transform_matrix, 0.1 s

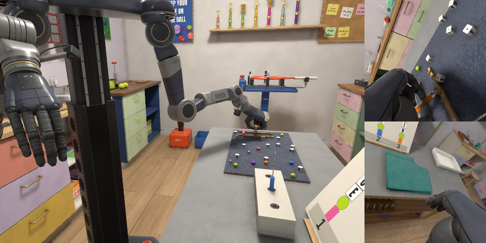R 355 -239 250, 0 0 -100, 100 0 0, 96, tips 15 -12 123, 21 106 124, 4 106 125, -13 107 122, -28 104 102. L 201 691 39, -22 34 -92, -83 -56 0, 0, tips 17 -37 106, 18 -59 107, 7 -44 64, -10 -43 58, -21 -41 52. Base. Camera 833 -312 412, -74 61 -28, 64 77 -2
right matrix: 0.002 1.000 -0.002 0.355 1.000 -0.002 0.000 -0.239 0.000 -0.002 -1.000 0.250; gripper: 0.096; thumb: 0.015 -0.012 0.123; index: 0.021 0.106 0.124; middle: 0.004 0.106 0.125; ring: -0.013 0.107 0.122; little: -0.028 0.104 0.102
left matrix: 0.515 -0.828 -0.223 0.201 -0.756 -0.561 0.336 0.691 -0.403 -0.005 -0.915 0.039; gripper: 0.000; thumb: 0.017 -0.037 0.106; index: 0.018 -0.059 0.107; middle: 0.007 -0.044 0.064; ring: -0.010 -0.043 0.058; little: -0.021 -0.041 0.052
base: 0.000 0.000 0.000

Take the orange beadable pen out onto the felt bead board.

right matrix: 0.002 1.000 -0.001 0.355 1.000 -0.002 0.001 -0.239 0.001 -0.001 -1.000 0.250
left matrix: 0.515 -0.828 -0.223 0.200 -0.756 -0.561 0.336 0.691 -0.403 -0.005 -0.915 0.037; thumb: 0.017 -0.041 0.104; index: 0.019 -0.056 0.107
